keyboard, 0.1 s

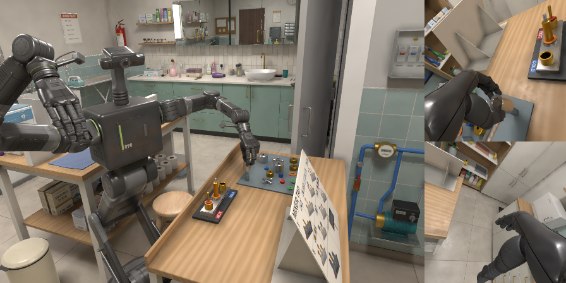R -367 237 700, 0 100 0, 72 0 -69, 96, tips 15 -12 123, 21 106 124, 4 106 125, -13 107 122, -28 104 102. L 140 597 1215, 0 99 -10, -34 10 94, 27, tips 15 -25 124, 25 -66 125, 6 -66 125, -10 -42 56, -22 -41 51. Base. Camera 703, -1 37 93, 100 4 0

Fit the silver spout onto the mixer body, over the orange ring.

L> x15
